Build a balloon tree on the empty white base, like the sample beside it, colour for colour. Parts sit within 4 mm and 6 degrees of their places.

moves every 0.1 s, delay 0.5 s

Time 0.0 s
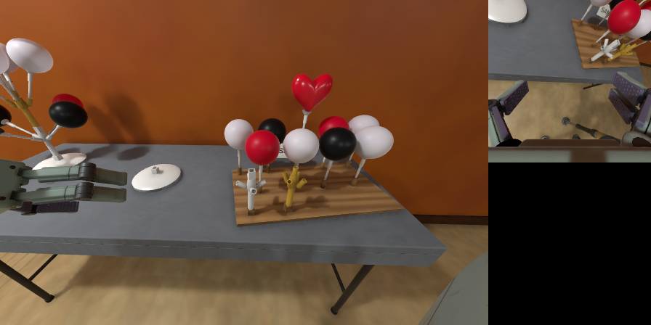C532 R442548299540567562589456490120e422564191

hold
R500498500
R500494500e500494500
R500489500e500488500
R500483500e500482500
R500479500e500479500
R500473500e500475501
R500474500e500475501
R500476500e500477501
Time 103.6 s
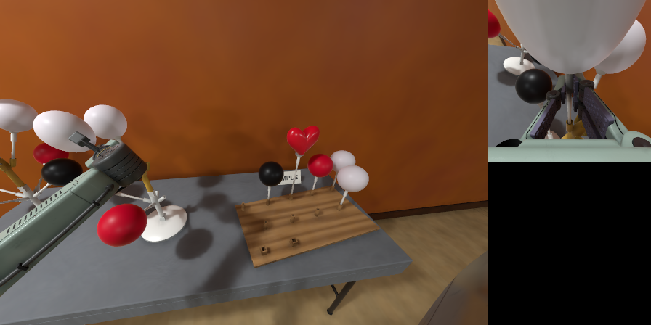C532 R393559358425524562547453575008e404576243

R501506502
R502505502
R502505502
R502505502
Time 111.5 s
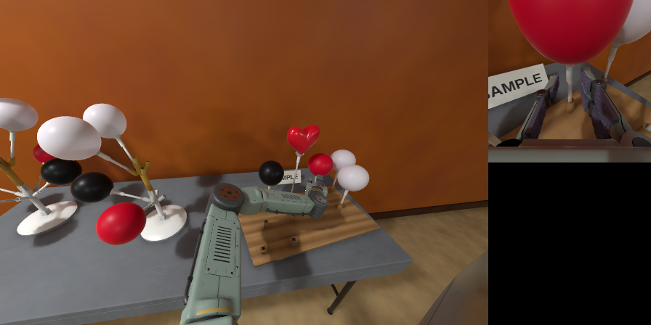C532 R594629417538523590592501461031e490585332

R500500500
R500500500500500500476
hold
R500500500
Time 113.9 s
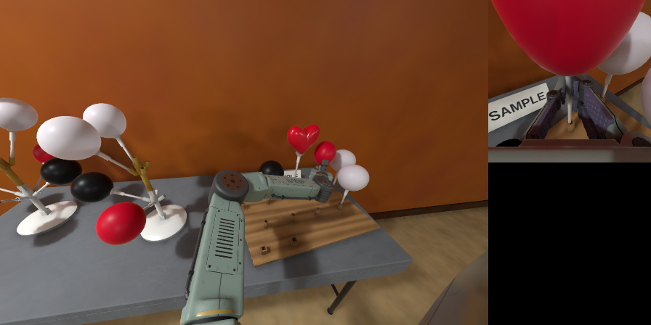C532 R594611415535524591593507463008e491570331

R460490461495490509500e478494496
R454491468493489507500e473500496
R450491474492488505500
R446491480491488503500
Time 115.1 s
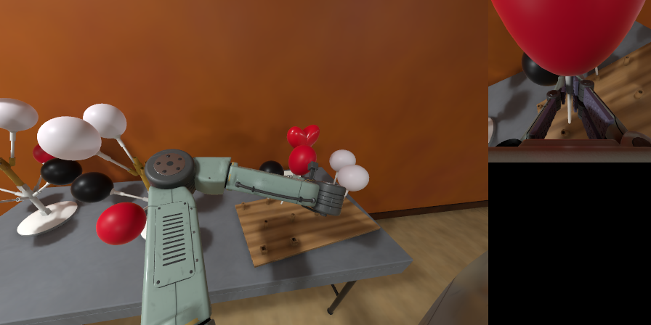C532 R542598376489552585594532493008e459552319

R442497512492488499500
R443498513493489500500
R443499514493489500500
R443499515493489500500
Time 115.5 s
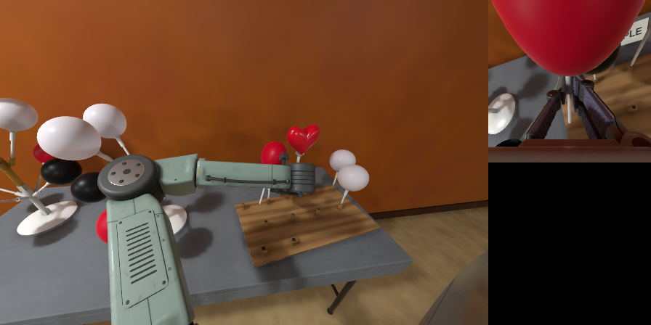C532 R518596378476563574595530505008e444551310

R445499515494490500500
R445500516494490500500e489500488
R445501516494490501500
R446500517495491501500
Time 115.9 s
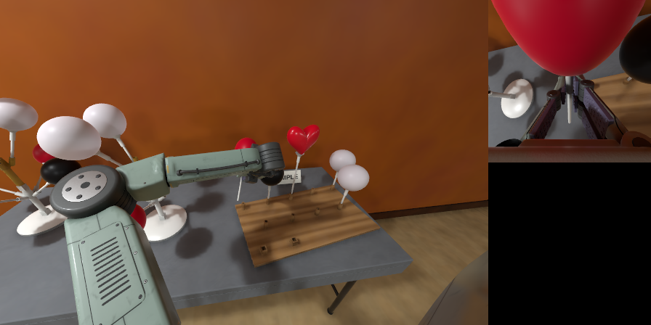C532 R490595384465572560594530519008e434553302

R445501517495491501500
R446502517495491502500
R445503518495491503500
R447503519496491503500e505501506
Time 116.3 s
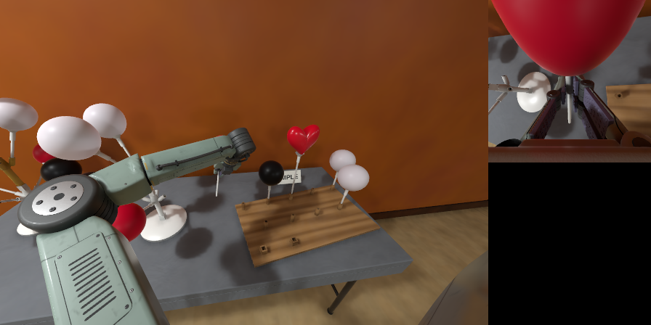C532 R470595389458576549591532528008e430553298

R446503519496491503500e507501509
R446503519496492504500e509504512
R447504518496493505500e511507515
R448505518496493505500e514508517
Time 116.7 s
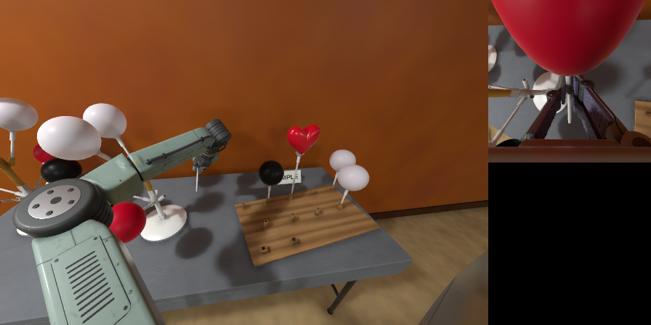C532 R446595396451579537586536537008e429555298

R451505517497493505500
R457506515498495505500
R466506512498496505500
R478505506499498504500
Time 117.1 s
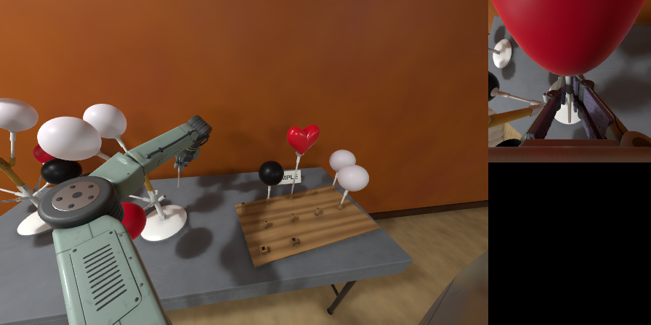C532 R423597404443579524579543545008e432557303

R488505500500499503500
R495506495
R500506493
R502504495
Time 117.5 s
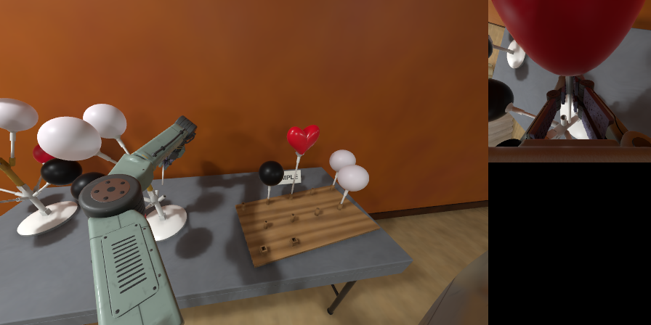C532 R404600409437576515572549549008e439562310

hold
hold
hold
R501500499499499500500
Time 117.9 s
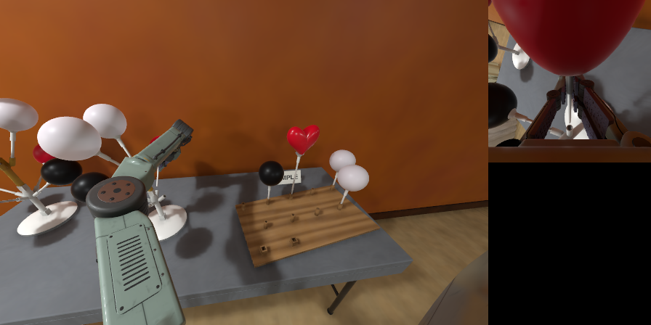C532 R401603408435575515570551549008e437563309

R501501497499499499500
R502502495
R501503495
R501503495
R501503495
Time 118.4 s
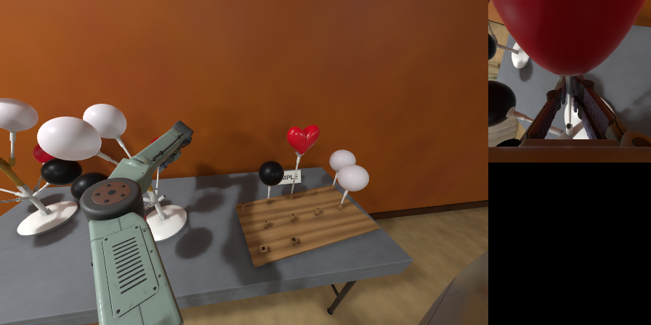C532 R401603407435575514570551550008e437563309

R501503495
R501504495
R501504496
R501503495
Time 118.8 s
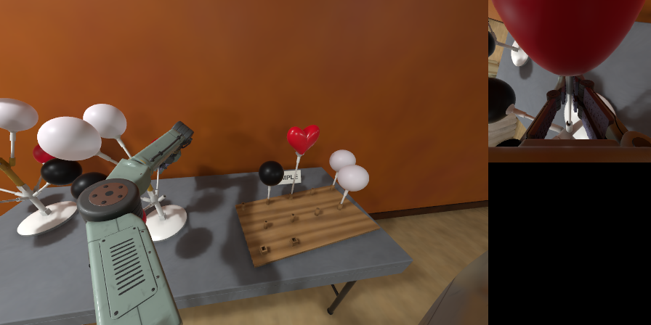C532 R402604406436575513570551550008e435563307

R501503495
R501503495
R501504496e498497497
R501504495
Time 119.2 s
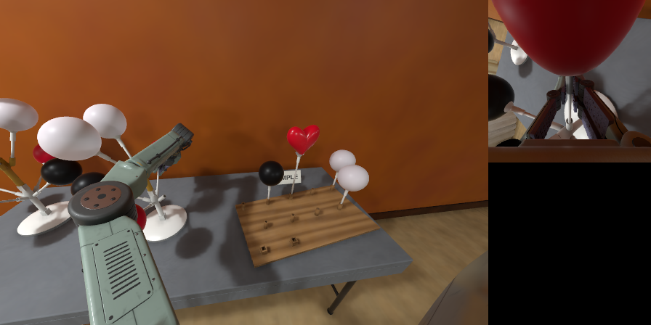C532 R402605404436575513570551550008e433563305

R501503495
R501503495
R501503495
R501504496
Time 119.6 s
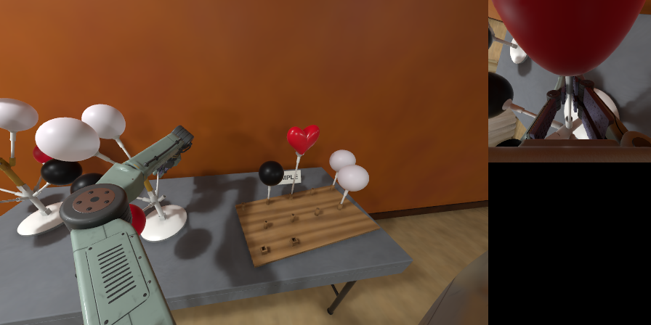C532 R403607402436575513570551550008e431563303

R501504495
R500500500
R499501502
R499501501
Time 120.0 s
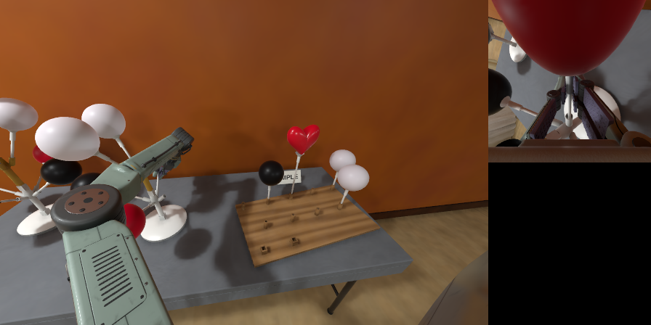C532 R403608399436575513570551550008e430562301

hold
hold
hold
R500501500500500500534
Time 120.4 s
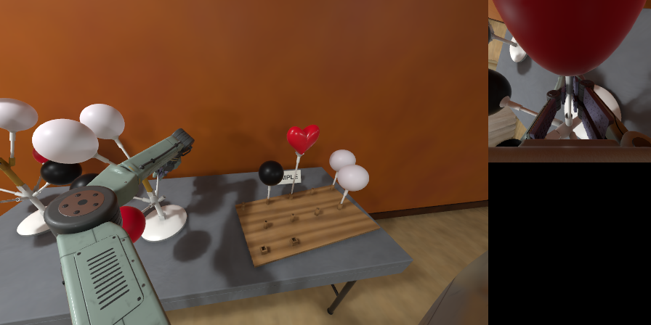C532 R403608399436575514570551550008e430562302

hold
R499501500
R499500500
hold
hold
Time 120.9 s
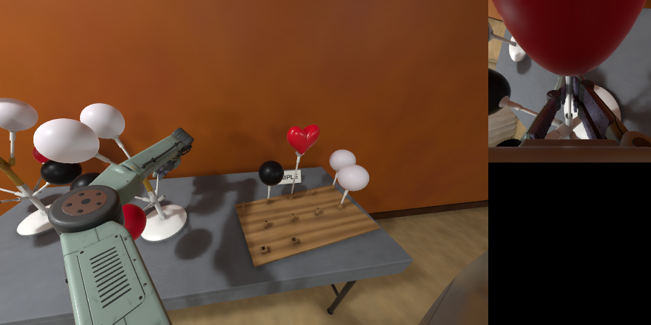C532 R403608399436576513570551550008e430562302

hold
hold
hold
hold
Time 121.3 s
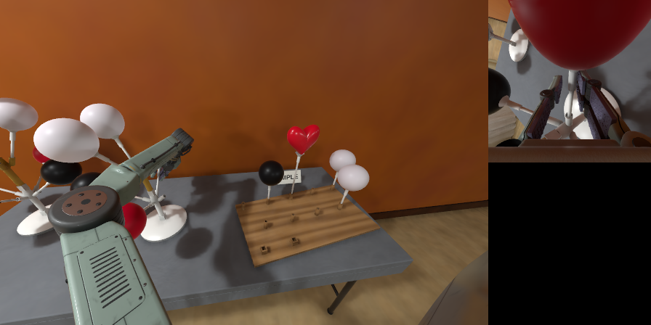C532 R403608399436576513570551550032e430563302

R506493499500500500492
R512485497
R519478496
R523477495
R530480495502501500500
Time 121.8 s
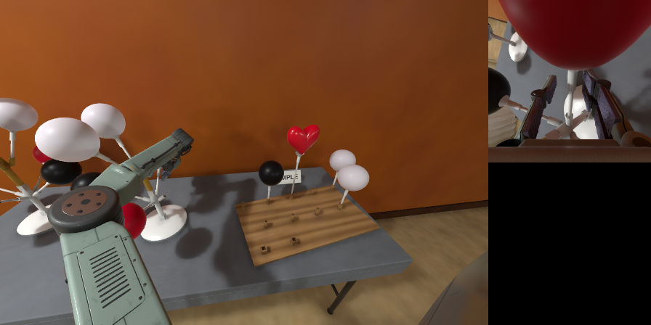C532 R403608399436576513570551550042e430562302

R536487494505502500500
R544493492509504500500e494490489
R551499491511505500500e493492488
R555504490512506500500
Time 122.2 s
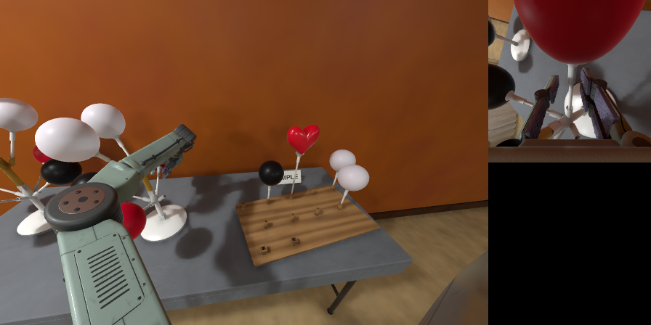C532 R409601398436575514570551550034e431558301

R555507491512507500500
R554510491513507500500
R554511490513507499500
R553512490512508499500e503504505
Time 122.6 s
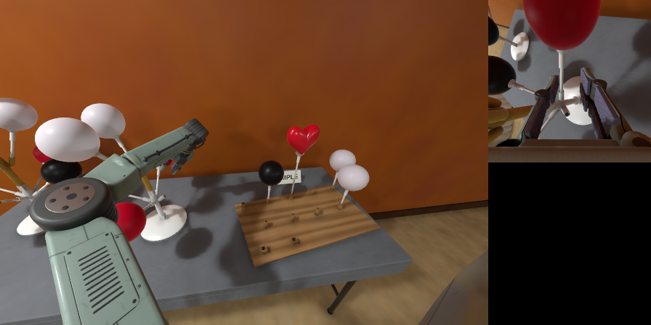C532 R425596395436573524572546551034e429554297

R555514489512508499500
R554514489512508500500
R554515489512508500500
R554516489511509499500
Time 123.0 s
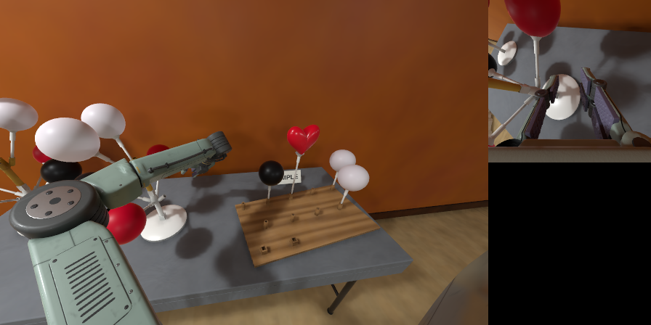C532 R449599391439566543577537552034e427556296

R553517488511509499500
R551517488511509499500
R551517488510509499500
R553518488509509499500
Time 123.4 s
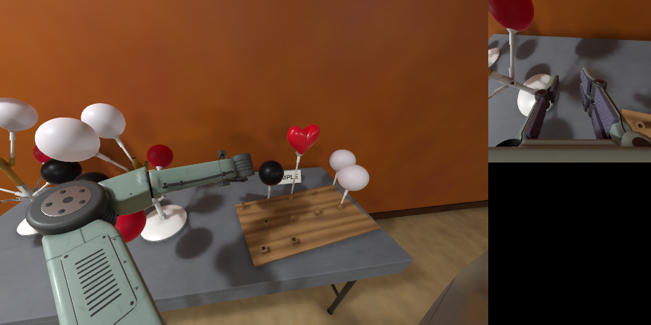C532 R471604387445557561583528548034e431559301

R551518488509509499500
R553520489509511498500
R553519492509511497500e533514522
R547517500509510496500
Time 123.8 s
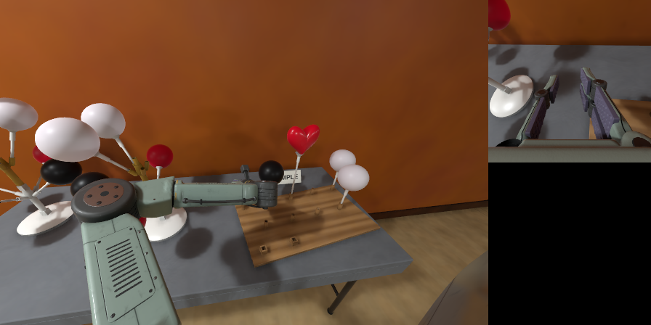C532 R494612382455546577589520541034e439564311

R543515508509509495500
R533512517508507494500
R523509523507505495500
R511506522504503497500
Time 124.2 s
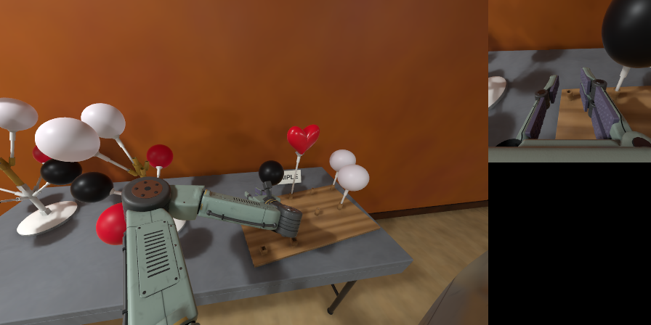C532 R516620377468536588595513529034e452571321

R504504518502502498500
R499502510
hold
hold
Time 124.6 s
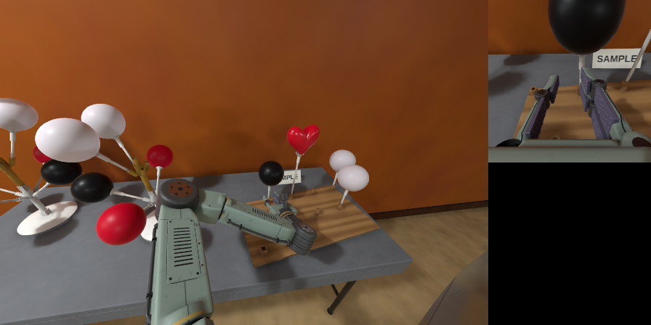C532 R533626382480526595598503520034e461577326

hold
R499501507
R498503514
R497504519
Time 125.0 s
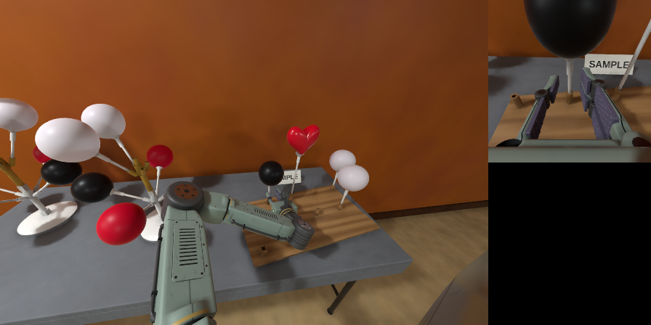C532 R535627388483523596598500518034e462579326

R496504521501501501490
R496504522
R496505522
R498504517e503499501
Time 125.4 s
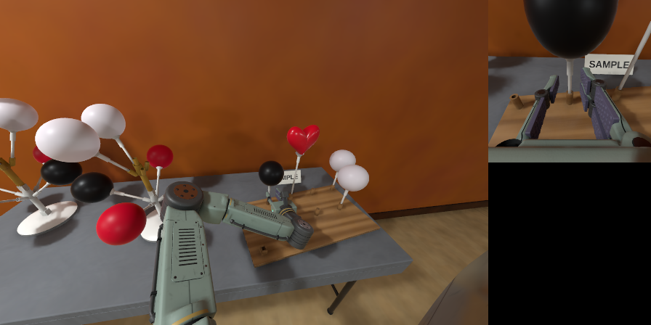C532 R534627390483523596598500518034e461579326

R498503512
R499501507
hold
hold
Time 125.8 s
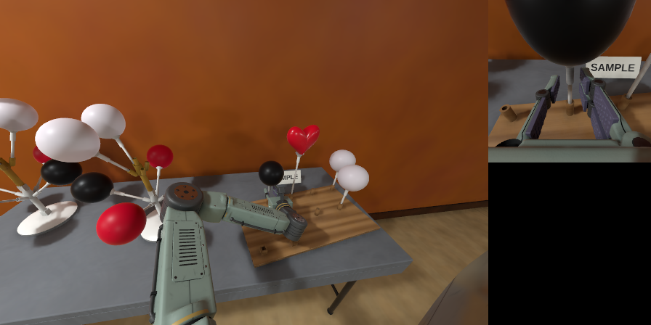C532 R533629399483522596599501517026e461580326

R500499499500500500476
hold
R500500500
hold
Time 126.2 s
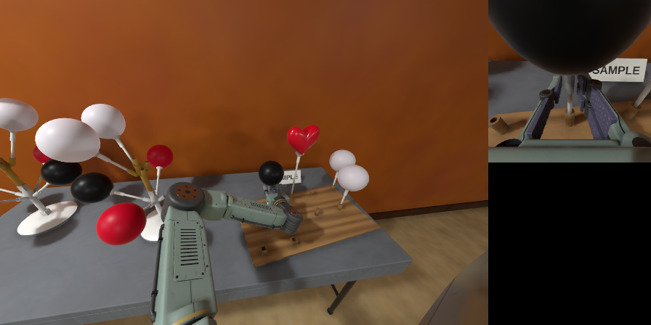C532 R532631404483522596599501517024e462579326

hold
hold
hold
hold
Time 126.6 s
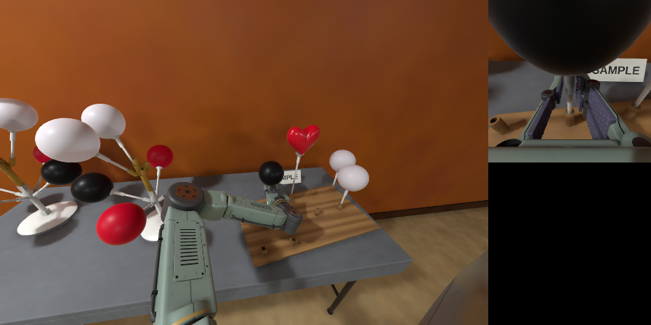C532 R532630403483522596599501517013e462579326

hold
hold
R500492500
R500482500
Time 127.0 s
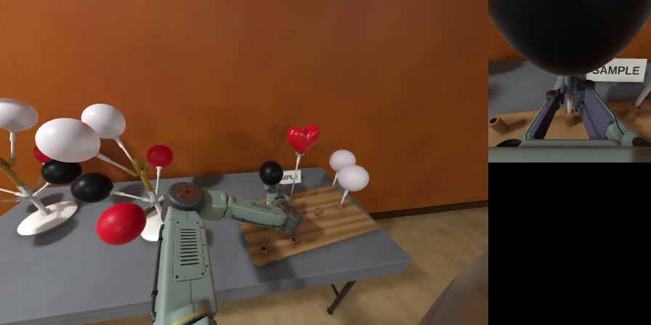C532 R532630403483522596599501517010e462579326

R500474500
R500472499
R499471499
R495472499500499502500
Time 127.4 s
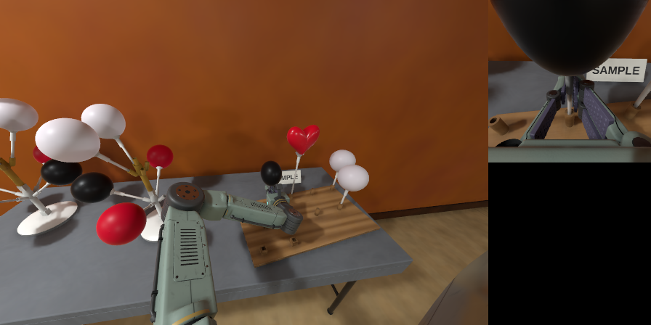C532 R532630403483522596599501517008e462579326

R485472498501498506500
R474473495501498510500e488472489
R462478491502497514500e483470485
R452485489502495516500e481475483
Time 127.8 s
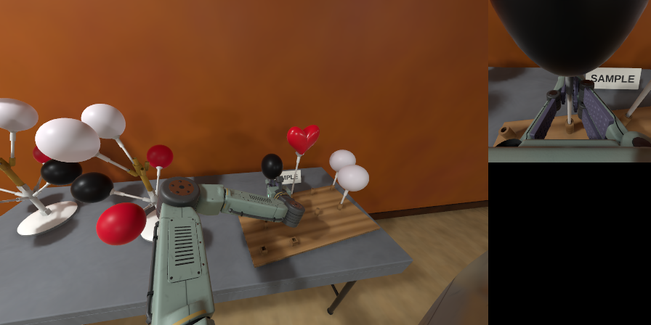C532 R532618403483522596599501517008e460573325

R447491488502494516500e476481481
R446494487502494516500e470493480
R445494487502494517500e470497479
R444494486501494517500e469501477
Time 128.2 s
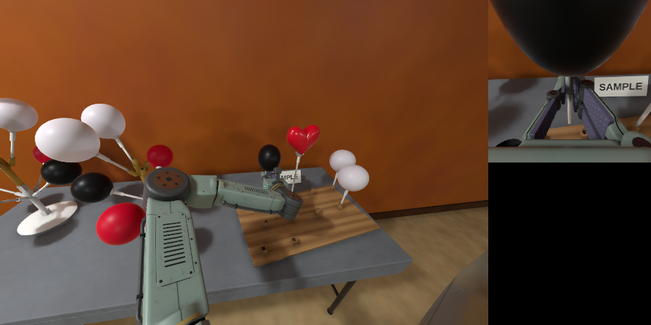C532 R519606400476517596596517521008e454562320

R445494486501494517500e470499475
R445495485501494516500e469503473
R446495486501493516500e469505472
R445495486500493516500e471504470
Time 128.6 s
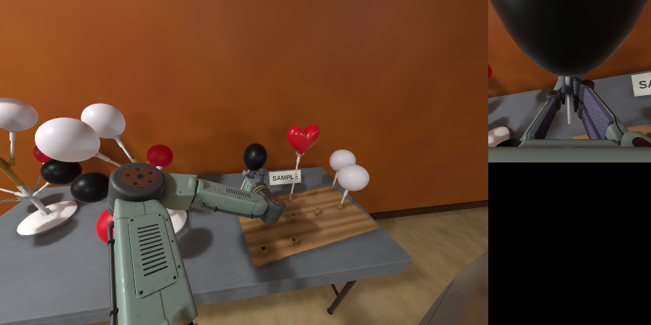C532 R499603395467509594589536528008e443557311

R447495486500494516500e473503468
R448495486500494516500e474504467
R452496487500494514500e476509468
R458497489500495512500e481506472
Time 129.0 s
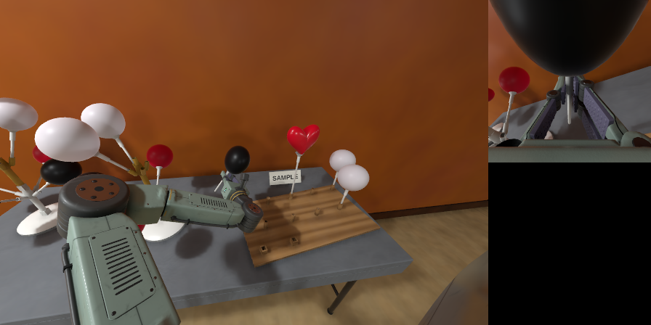C532 R476601389458500591575556535008e430557300

R468499492500497509500
R476501495500498506500
R483505497500498503500
R487508498
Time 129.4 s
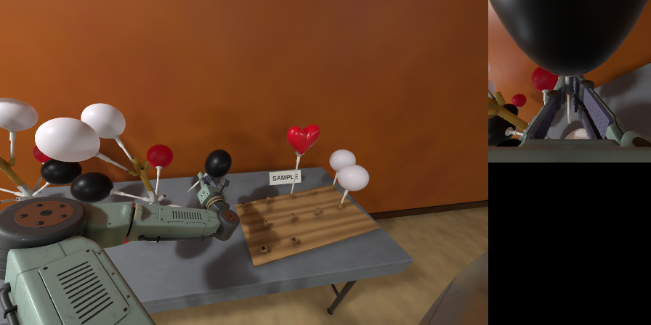C532 R454599383452490587558571540008e419559286

R492506498
R497502499
hold
hold
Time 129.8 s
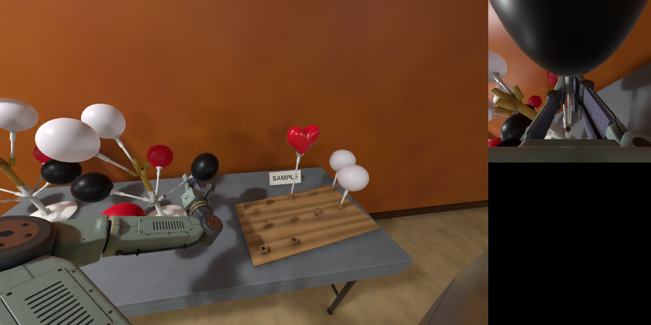C532 R443600380450485585549576542008e416559279

hold
hold
R499501500
R497502500
R495503500
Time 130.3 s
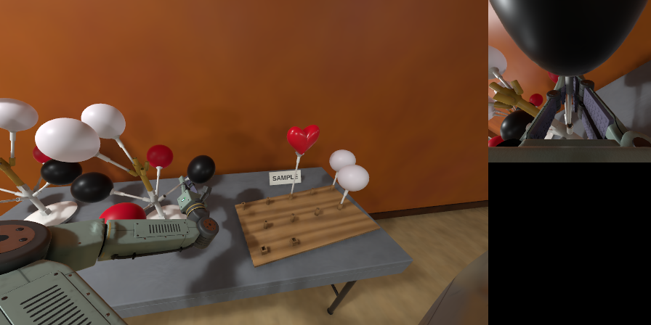C532 R441601380449485585549576542008e415560278

R495504499
R495504499
R495503499
R495503500
R495503499
R495503499
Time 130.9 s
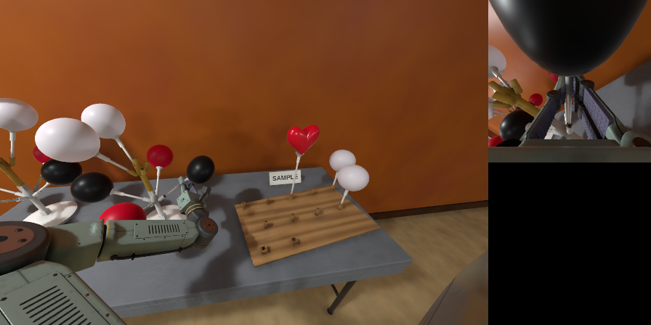C532 R440602380449485585549576542008e414560278

R495503499
R495504500
R496504500
R496504499
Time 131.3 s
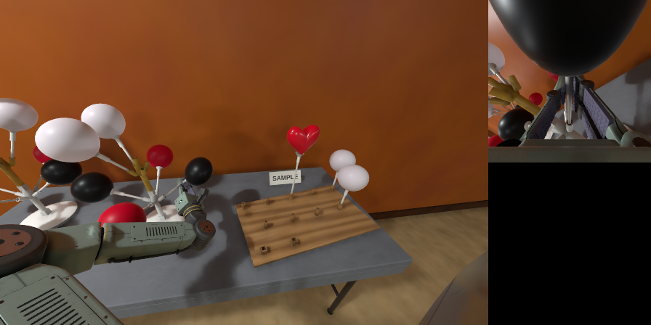C532 R437604379449485585549576542008e414561277

R496503499
R495503499
R495503500
R495504500
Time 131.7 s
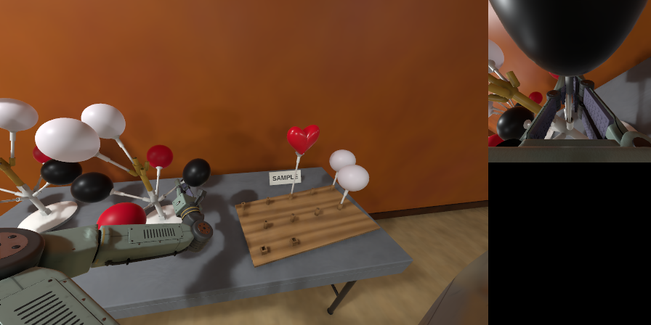C532 R435605379449485585549576542008e413562276

R495504499
R494505499500500499500
R500500500
hold
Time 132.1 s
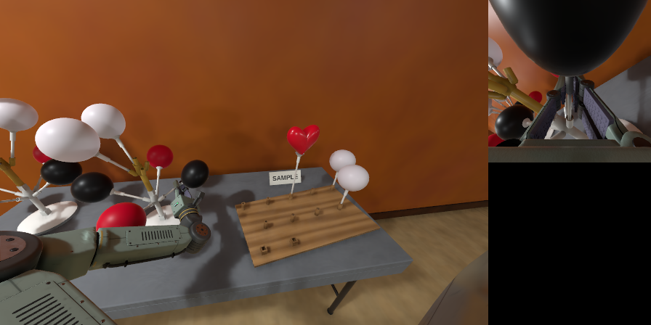C532 R434606378449485585549576542008e413562275

hold
hold
hold
hold
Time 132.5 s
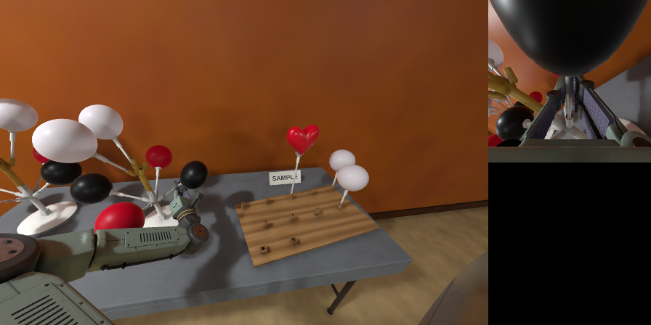C532 R433607379450484585549576543008e412562275

R500501500500500500534
hold
hold
hold
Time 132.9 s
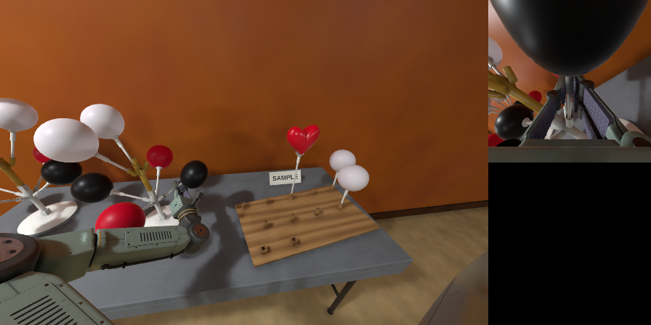C532 R433606379450485585549576542008e413562274

hold
hold
hold
hold
hold
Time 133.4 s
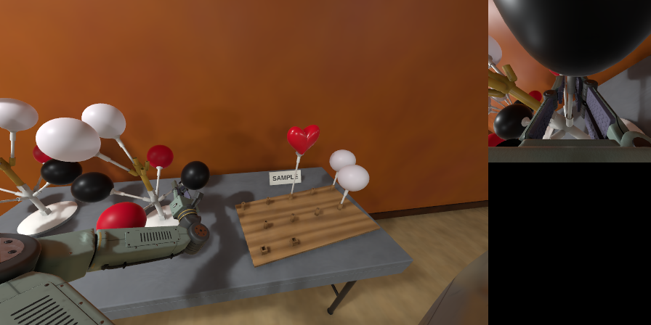C532 R433607378450485585549576542024e413562274

hold
R504501493500500500492
R509503484
R515505473
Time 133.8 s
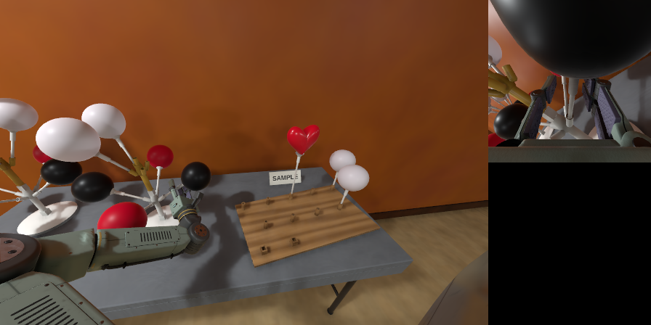C532 R433607379450485585549576542043e413562274

R519507468e493514491
R525511468500502500500e491524490
R528515472500505500500e491533489
R532520483500509499500e493534493
R535523496500513499500e498526502
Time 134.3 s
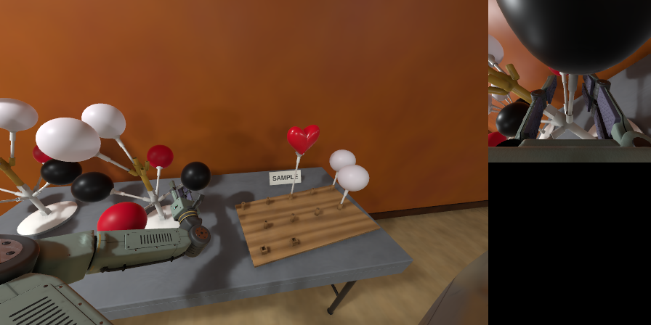C532 R436607374450485585549576542036e412563273

R539523506500516499500e503515512
R541521513498518498500
R544517516497519498500
R545513516496518498500
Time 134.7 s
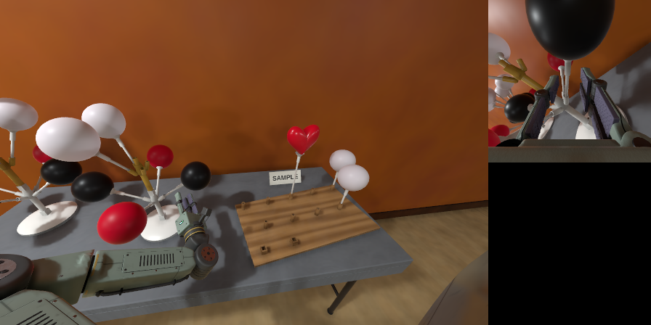C532 R447612362454486588552576539035e409575269

R548510516494518497500
R551507515493518497500
R553503512492517497500
R554501510492516496500e513486523
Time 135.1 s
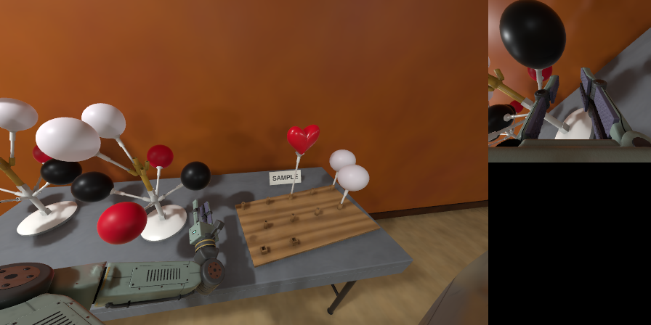C532 R463622365475488596561575525035e410579275

R556499508491516495500
R555498506491514495500
R555497504491513495500
R555497503491513494500
